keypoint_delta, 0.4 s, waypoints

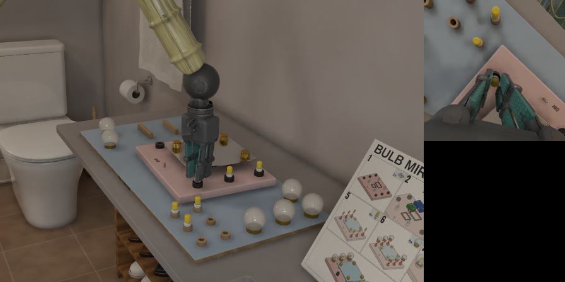R -11 573 1204, 0 100 0, -77 0 64, 18. Camera 652, 1 38 93, 100 -4 0

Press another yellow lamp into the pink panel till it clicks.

R498500498
